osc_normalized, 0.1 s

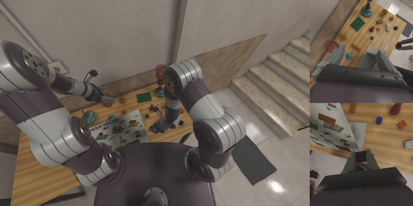R 287 4 189, 19 41 -89, 66 -72 -19, 30. L 414 255 367, 38 -39 -84, -72 -70 -1, 94. Base. Camera 12 2 913, 53 -2 -85, -3 -100 0

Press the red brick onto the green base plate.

[0.000, 0.000, 0.000, 0.000, 0.000, 0.000, 0.61, 0.000, 0.000, 0.000, 0.000, 0.000, 0.000, -1.00, 0.062, 0.061, -0.070]
